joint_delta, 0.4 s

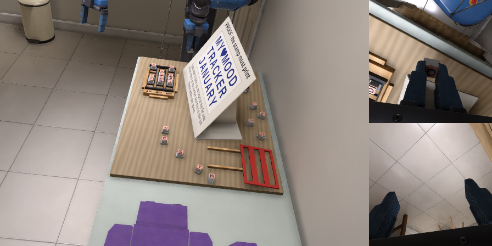R joints 23 -7 116 2 -95 -7, 418 -349 126, 25 -7 -97, 26 97 0, 94. L joints -28 -13 118 1 -102 62, 328 78 97, 3 -4 -100, -55 83 -6, 17. Torso joints 772. Base. Camera 1617 379 839, -73 -16 -67, -31 94 12

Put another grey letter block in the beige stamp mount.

R499499501500500501500 L518677315495488351483 B500500500
